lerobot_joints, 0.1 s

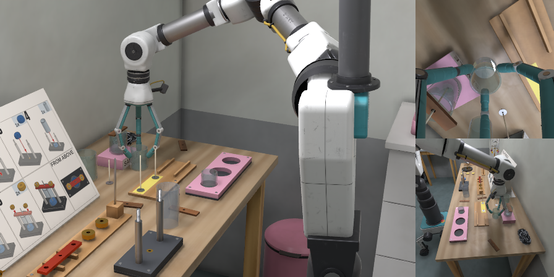R joints -47 122 21 77 -60 63 70, 562 -488 47, 0 0 -100, -34 94 0, 44, tips 0 -27 199, 25 15 199, -25 15 199. Torso joints 290. Base. Camera -4 1144 755, 21 -91 -36, -97 -23 3
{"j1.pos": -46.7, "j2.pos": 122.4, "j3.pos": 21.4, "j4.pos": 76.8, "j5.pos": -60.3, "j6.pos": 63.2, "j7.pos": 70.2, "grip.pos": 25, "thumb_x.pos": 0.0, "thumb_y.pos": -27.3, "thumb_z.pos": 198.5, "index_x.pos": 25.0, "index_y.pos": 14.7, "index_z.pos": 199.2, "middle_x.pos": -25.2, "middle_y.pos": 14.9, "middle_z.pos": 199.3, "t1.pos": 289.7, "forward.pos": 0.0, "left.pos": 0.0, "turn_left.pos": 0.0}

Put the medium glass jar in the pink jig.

{"j1.pos": -45.0, "j2.pos": 122.0, "j3.pos": 21.0, "j4.pos": 77.4, "j5.pos": -60.6, "j6.pos": 64.3, "j7.pos": 70.4, "grip.pos": 17, "thumb_x.pos": 0.0, "thumb_y.pos": -17.7, "thumb_z.pos": 196.8, "index_x.pos": 11.9, "index_y.pos": 7.1, "index_z.pos": 195.6, "middle_x.pos": -11.6, "middle_y.pos": 6.6, "middle_z.pos": 195.4, "t1.pos": 289.7, "forward.pos": 0.1, "left.pos": 0.2, "turn_left.pos": 0.0}
